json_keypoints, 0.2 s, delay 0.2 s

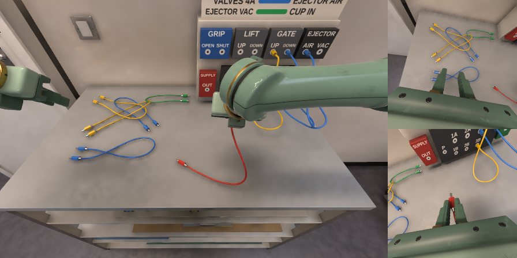R 523 -105 991, 63 -9 -77, -14 -99 0, 12. L 502 331 1054, 58 -5 -82, -10 -100 0, 28. Base. Head 0 46. Camera 185 0 1285, 69 0 -72, 0 -100 0
{"right": {"points": [448.3, -93.5, 1083.8, 525.8, -89.1, 991.0, 521.2, -120.6, 991.1]}, "left": {"points": [432.6, 337.3, 1151.7, 499.4, 307.1, 1053.7, 504.0, 354.6, 1053.8]}, "base": [0.0, 0.0, 0.000], "head": [0.000, 0.803]}

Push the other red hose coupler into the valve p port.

{"right": {"points": [489.0, -40.7, 1149.3, 574.8, -38.5, 1064.8, 572.8, -58.4, 1064.6]}, "left": {"points": [432.7, 337.6, 1151.7, 499.4, 307.2, 1053.8, 504.0, 354.7, 1053.8]}, "base": [0.0, 0.1, 0.000], "head": [0.000, 0.801]}
